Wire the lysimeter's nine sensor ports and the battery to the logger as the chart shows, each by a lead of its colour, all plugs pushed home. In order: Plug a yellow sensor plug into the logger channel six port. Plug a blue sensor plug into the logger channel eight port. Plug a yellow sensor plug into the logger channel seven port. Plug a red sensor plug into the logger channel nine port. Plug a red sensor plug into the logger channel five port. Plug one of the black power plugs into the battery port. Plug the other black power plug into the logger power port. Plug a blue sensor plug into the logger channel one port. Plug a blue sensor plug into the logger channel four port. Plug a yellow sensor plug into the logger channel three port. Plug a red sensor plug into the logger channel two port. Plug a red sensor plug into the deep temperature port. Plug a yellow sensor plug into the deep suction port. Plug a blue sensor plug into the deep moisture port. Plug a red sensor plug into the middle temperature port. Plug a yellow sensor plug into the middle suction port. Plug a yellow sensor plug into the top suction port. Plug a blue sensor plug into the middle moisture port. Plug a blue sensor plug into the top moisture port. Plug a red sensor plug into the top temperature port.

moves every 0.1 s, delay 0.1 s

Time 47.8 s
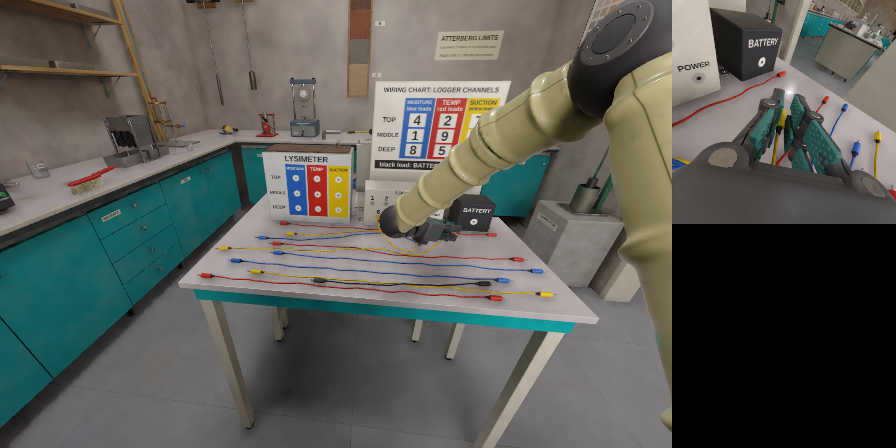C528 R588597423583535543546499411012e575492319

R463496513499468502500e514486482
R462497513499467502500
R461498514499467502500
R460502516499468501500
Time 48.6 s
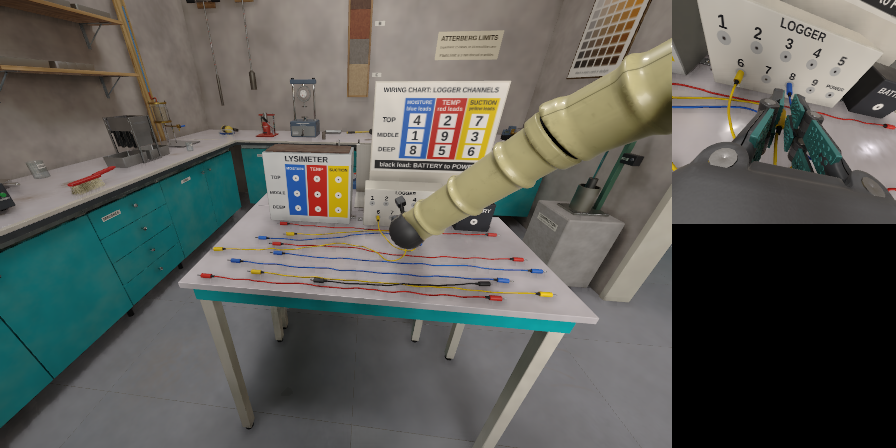C528 R554597435518539591598499481012e591490312

R495508512
R502504507
R501502503
hold
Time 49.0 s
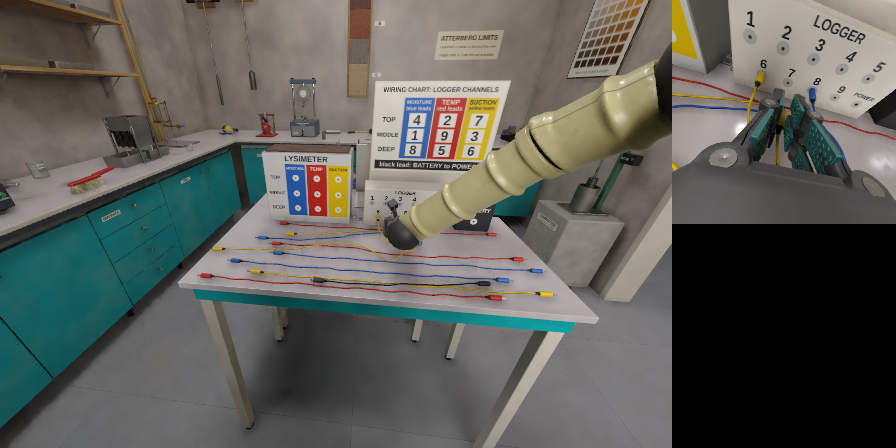C528 R550600440510539592599500489012e593494316

hold
hold
hold
hold
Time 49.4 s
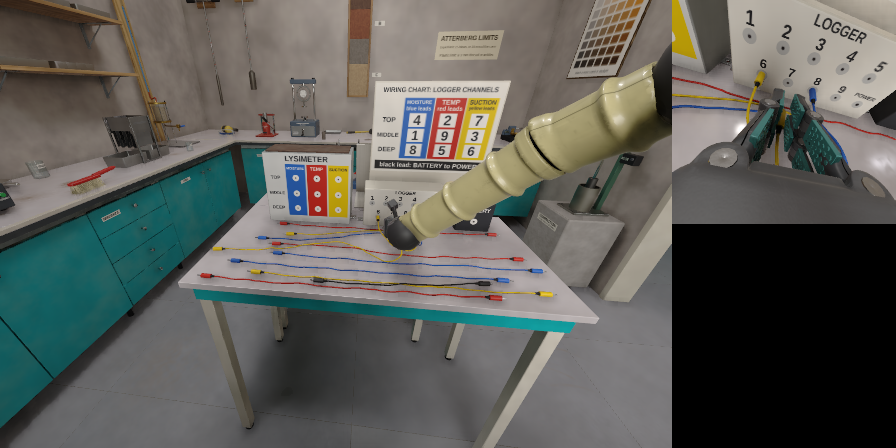C528 R550600440510539592599500489012e593495316

hold
hold
hold
hold
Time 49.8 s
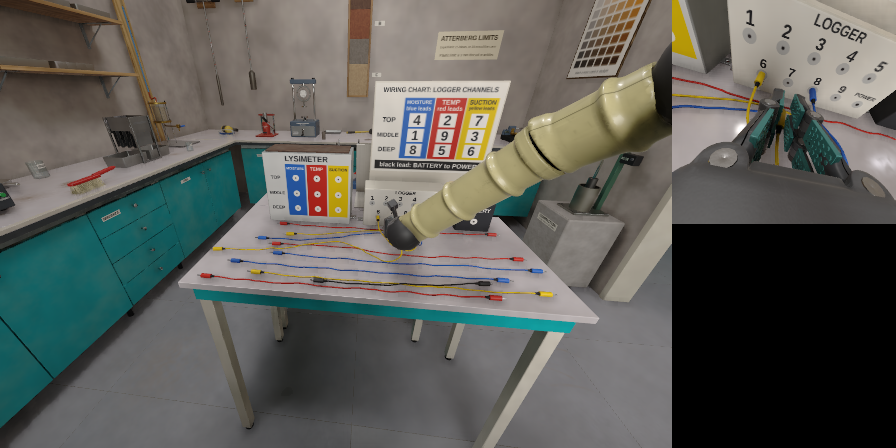C528 R550600440510539592599500489012e593495316

hold
R502499510
R503499521
R503499526e493507510
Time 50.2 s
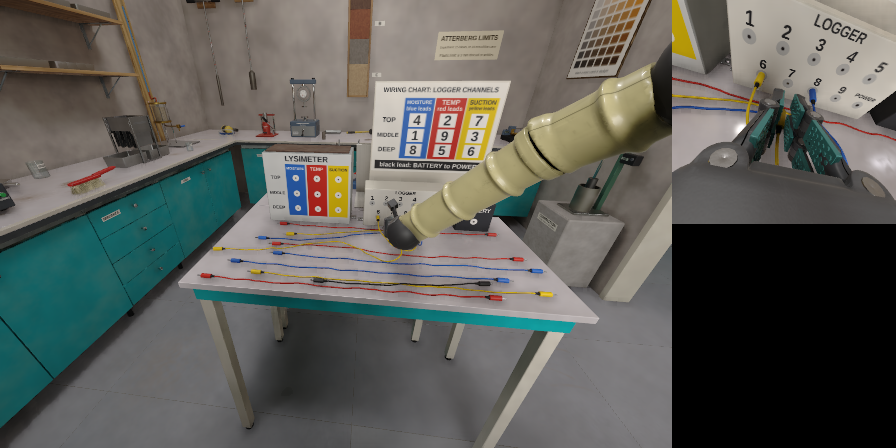C528 R550600442510538592599500489012e593495317

R503498524e492507509
R502498518
R502500513
R501499510
